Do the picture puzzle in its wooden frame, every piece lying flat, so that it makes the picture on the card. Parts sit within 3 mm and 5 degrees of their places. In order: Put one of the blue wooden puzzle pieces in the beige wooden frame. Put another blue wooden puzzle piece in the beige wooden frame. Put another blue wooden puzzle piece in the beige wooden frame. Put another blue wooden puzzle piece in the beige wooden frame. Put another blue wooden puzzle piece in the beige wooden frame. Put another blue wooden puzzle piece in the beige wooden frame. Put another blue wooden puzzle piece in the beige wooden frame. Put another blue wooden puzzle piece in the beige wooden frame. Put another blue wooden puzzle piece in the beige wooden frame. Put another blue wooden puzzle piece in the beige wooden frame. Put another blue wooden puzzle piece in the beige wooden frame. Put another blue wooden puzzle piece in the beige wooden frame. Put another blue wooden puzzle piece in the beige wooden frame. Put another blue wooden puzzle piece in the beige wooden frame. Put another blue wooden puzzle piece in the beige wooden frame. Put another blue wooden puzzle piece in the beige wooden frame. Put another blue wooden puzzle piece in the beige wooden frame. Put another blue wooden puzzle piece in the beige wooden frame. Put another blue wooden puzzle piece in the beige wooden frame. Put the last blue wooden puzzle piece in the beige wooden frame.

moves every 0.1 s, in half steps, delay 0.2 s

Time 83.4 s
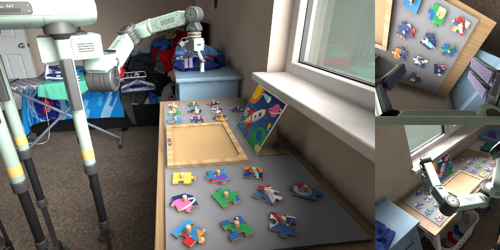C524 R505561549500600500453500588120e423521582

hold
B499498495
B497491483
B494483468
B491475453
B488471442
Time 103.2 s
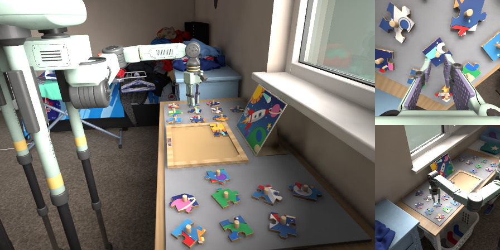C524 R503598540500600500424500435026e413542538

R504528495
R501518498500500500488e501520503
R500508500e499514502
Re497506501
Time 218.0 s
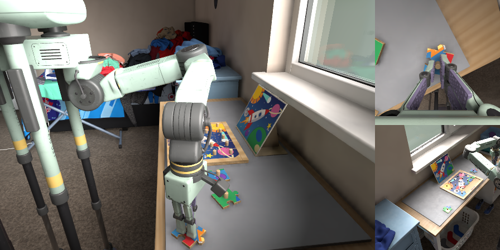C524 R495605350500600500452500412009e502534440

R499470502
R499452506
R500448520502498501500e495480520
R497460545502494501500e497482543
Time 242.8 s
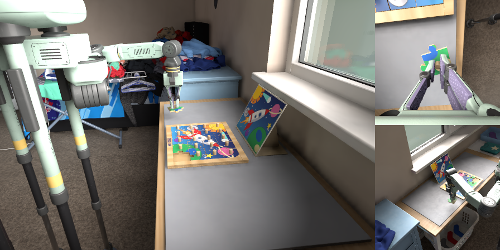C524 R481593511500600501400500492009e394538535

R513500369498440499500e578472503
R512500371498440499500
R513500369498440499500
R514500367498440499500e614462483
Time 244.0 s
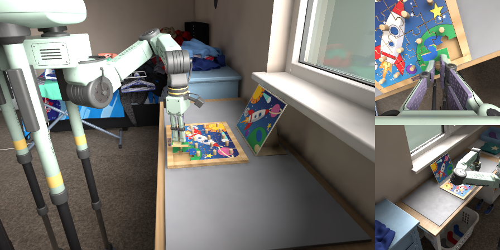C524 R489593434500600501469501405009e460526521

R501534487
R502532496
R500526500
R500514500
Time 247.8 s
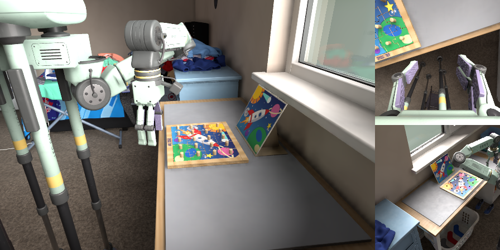C524 R472572399500600500477500403080e489523487

hold
hold
hold
hold
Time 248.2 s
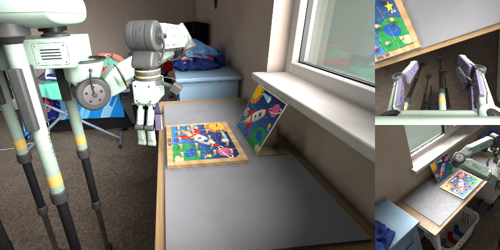C524 R472572399500600500477500403080e489523487

hold
hold
hold
hold
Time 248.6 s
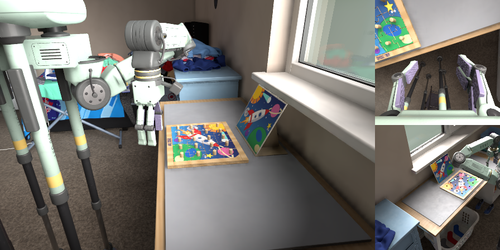C524 R472572399500600500477500403080e489523487

done
